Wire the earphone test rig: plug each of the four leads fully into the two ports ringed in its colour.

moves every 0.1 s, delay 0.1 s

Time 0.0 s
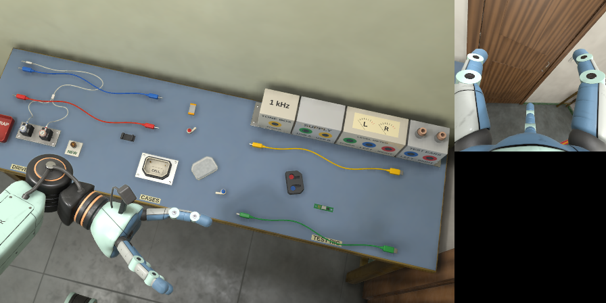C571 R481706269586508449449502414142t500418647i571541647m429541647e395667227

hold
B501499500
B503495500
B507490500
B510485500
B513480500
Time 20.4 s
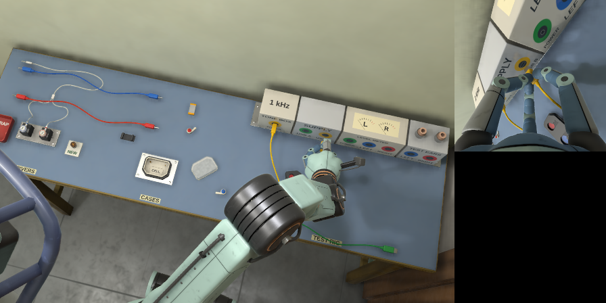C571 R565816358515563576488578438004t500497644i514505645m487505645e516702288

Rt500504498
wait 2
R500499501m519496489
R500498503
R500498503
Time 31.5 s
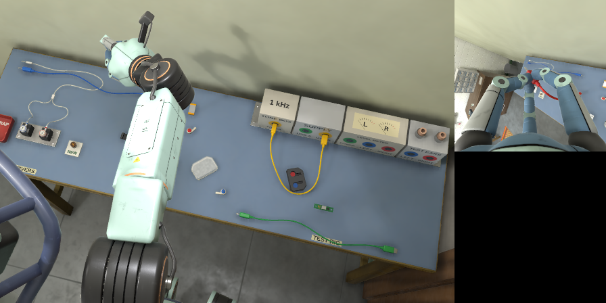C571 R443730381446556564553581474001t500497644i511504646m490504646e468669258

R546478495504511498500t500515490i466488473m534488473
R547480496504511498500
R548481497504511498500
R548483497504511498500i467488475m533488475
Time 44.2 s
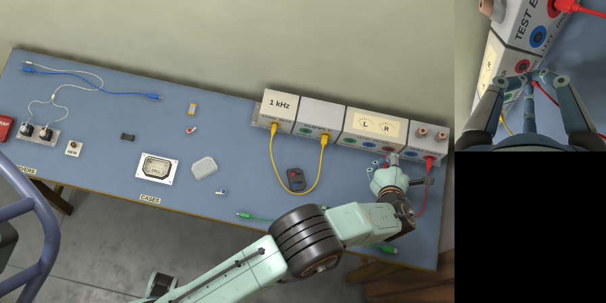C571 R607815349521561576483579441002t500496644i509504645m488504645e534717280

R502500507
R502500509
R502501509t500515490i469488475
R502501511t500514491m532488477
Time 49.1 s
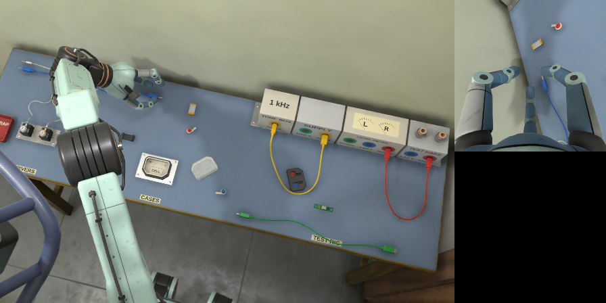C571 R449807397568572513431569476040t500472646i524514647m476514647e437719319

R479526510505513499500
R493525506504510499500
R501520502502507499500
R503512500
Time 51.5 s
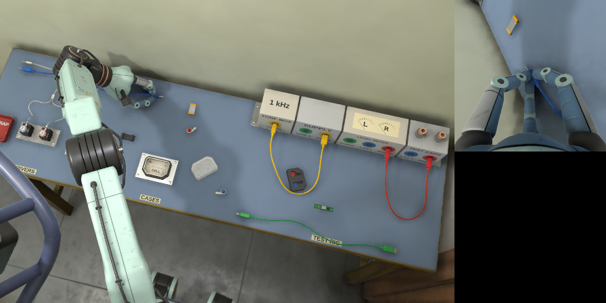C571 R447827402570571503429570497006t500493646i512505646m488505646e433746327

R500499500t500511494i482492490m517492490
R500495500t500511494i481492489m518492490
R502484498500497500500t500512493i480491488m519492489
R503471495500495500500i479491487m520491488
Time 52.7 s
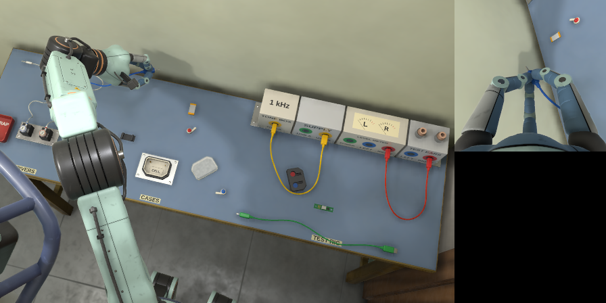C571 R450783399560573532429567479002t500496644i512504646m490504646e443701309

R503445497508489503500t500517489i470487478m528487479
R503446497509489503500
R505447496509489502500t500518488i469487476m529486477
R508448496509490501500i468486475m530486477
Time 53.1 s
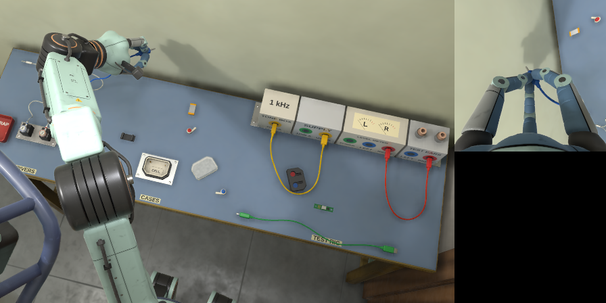C571 R451759399549571551430567475002t500496644i512504646m490504645e450685293

R513448496510491501500
R517449495510492501500
R522451493510493500500
R527455492510495499500
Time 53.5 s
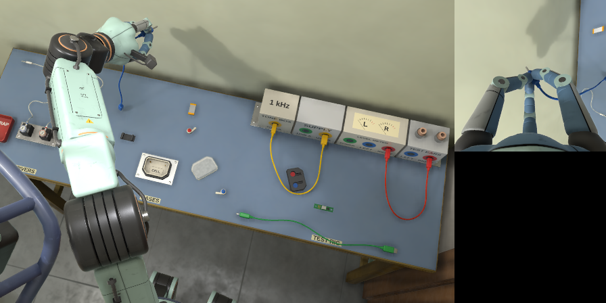C571 R457736397540562567432570476002t500496644i512504646m490504645e459675277

R533459492509496498500i467487474m530487476
R538463491508497496500
R541468490507498495500
R544472490506499495500
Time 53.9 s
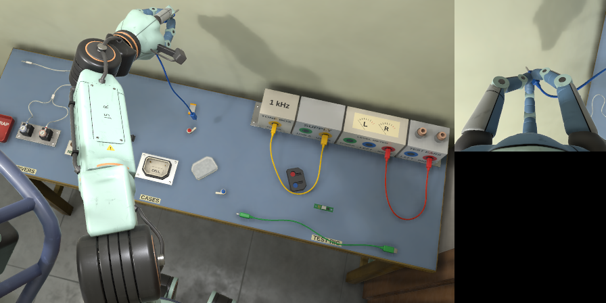C571 R472718393538551577437575482002t500497644i512504646m490504645e465670263

R547477489505501494500
R549480489504502493500
R549485489503502493500
R551488489502502493500
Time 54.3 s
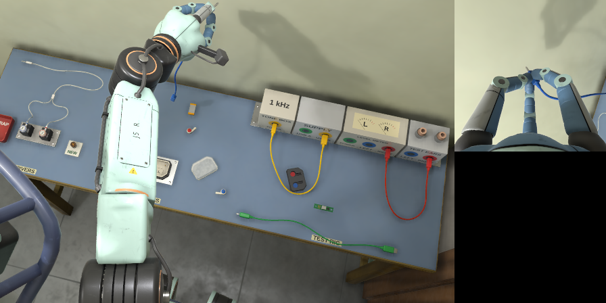C571 R493708389543542580444582488002t500497644i512504646m490504645e467669253

R551491489501502493500
R552493489501503492500
R552495489500503492500t500517489i466487473m531487476
R552496489499503492500
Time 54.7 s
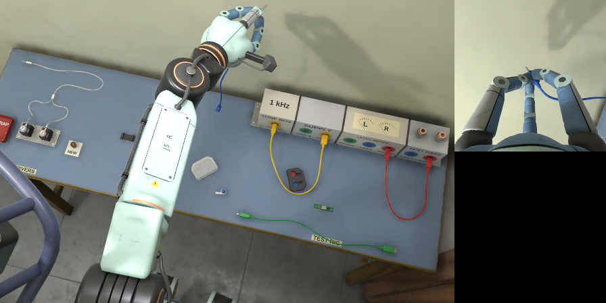C571 R516704384550535579453588491002t500497644i512504646m490504645e467668250

R551498488498503492500
R552500487497503492500
R552502487497503493500
R552504487497503493500t501516489i466488473
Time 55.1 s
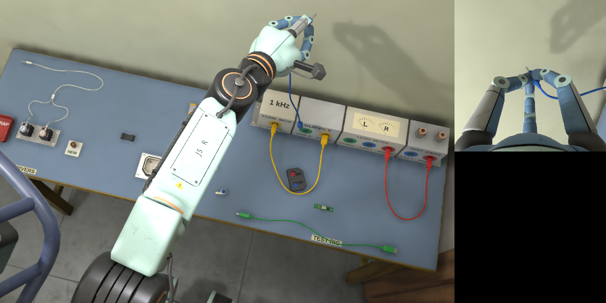C571 R539704378556532576463592489001t500497644i512504646m490505645e467668253

R553507486496503493500
R552508486495502494500
R550511485495501495500
R549514484494501495500t501515490m532487475
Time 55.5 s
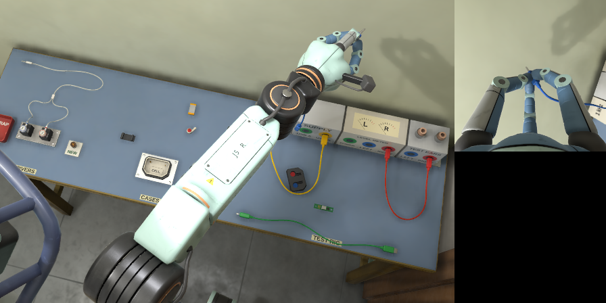C571 R562707372561531573471594484002t500497644i512505646m490504645e471670258

R549517484494501496500
R546520484494500497500
R545523483494499497500
R544527483494498498500
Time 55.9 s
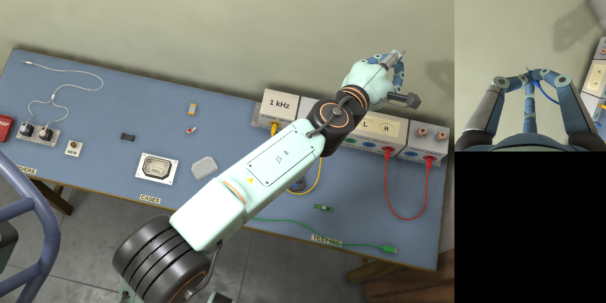C571 R583716365563535570476594475002t500497644i512505646m490505645e479672265

R541530483494498499500
R538533482493498500500
R536535482493497500500
R535538482494496501500t501514491i465488473
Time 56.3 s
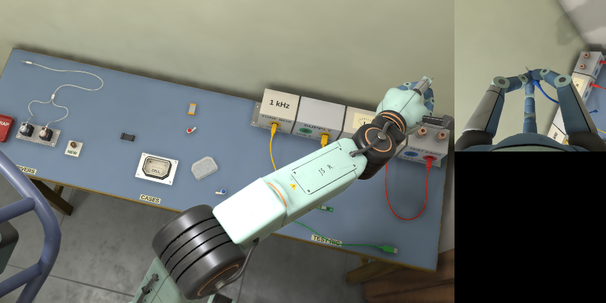C571 R600730357560541568478591465002t500497644i512505646m490505645e491677269

R532540483495495501500
R530542483495495502500
R528544483495495502500
R525545484495494503500
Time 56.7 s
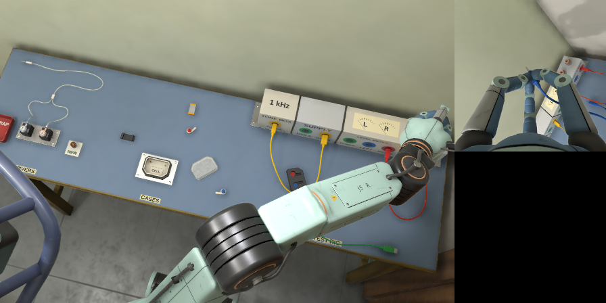C571 R613745351555547569479588457002t500497644i511505646m490504645e505684272

R520547485495493503500
R516549486496493504500
R511552487496492505500
R506553489496491505500m533487474
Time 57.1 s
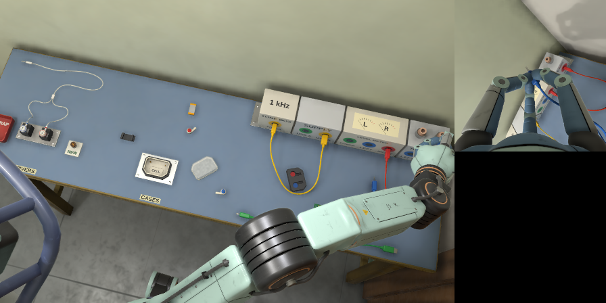C571 R622769343544555571480583448002t500497644i511505646m490504645e519695273

R501553491497491505500t501513492i465489472
R497553493498490506500
R496552495498489506500
R496554496499489505500
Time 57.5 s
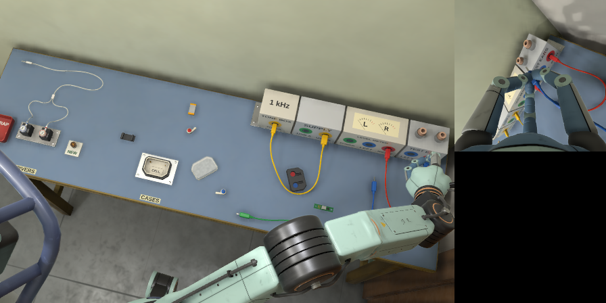C571 R622792340528561574481579442002t500496644i511505646m490504645e531707273

R498549503500489503500t501513492m532488475
R500541509500490501500
R501531512501492500500
R502520512501494499500t501513492
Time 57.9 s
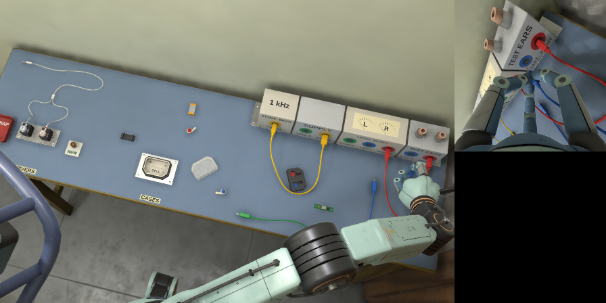C571 R621812342514563577487578439002t500496644i511505646m490505645e541724274

R502510508501496499500t501513492i464489472m533488474
Rt501513493
Rt501512493m532488475
Rt501512492
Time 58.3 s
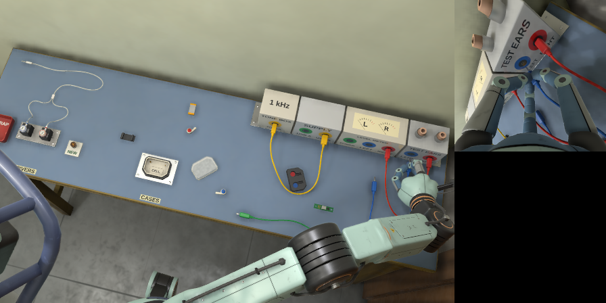C571 R621816344510562578491579439002t500496645i511505646m490505645e544731275

Rt501512492
Rt501512493
Rt501512493
R501498502t501512493m533488475
R501498504t501512493
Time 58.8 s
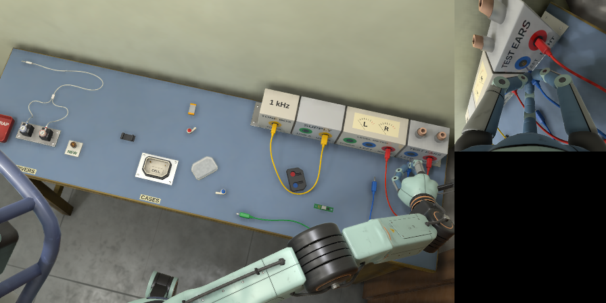C571 R621816344511561578491579439002t500496645i511505646m490504645e544731275

R501499504t501512493
R501499505t501512493i464489471
R501499506t501512493
R502500507t501512493
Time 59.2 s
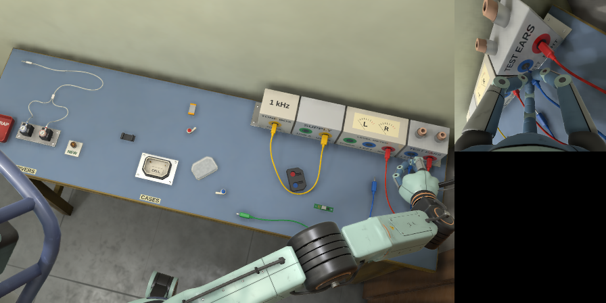C571 R622815347511561578491579439002t500496645i511505646m490504645e544732275

R502500509t501512493
R502500510t501511493m533489475
R502501512t501511493
R503502512t501511493
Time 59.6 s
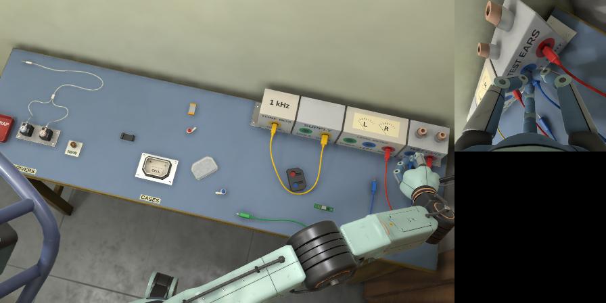C571 R622815349510562578491579439002t500497644i511505646m490505645e544734277

R503502514t501510494
R502502515t500518487i470483476m529483477
R502502512t500517487
hold
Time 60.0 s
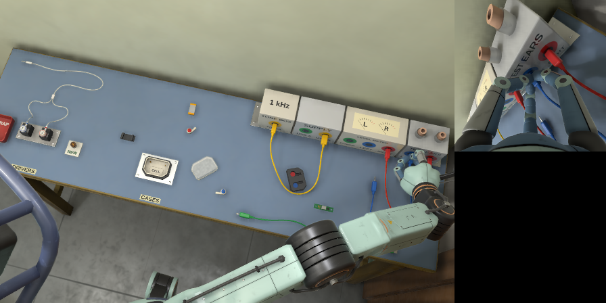C571 R623815351510562578491578439001t500500643i511507646m489507645e544736277

Rt500515489
Ri471482477
R500502507t500508495i484490490m517491490
R498501502t500499500i500499500m501500500
R498501500t500498500i501501500m499501500
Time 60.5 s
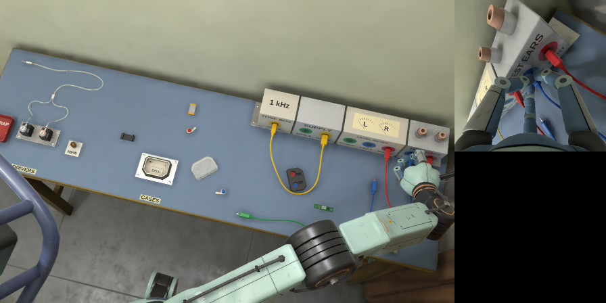C571 R623815351511562578491579439001t500500642i511507646m489506646e544735278

R498500500t500496500i502502500m497502500
R498493497501502500500t500485502i508505500m491505500
R497481492502504499500t500476503i515508499m485509500
R491472484502508499500t500479503i514508499m490506500
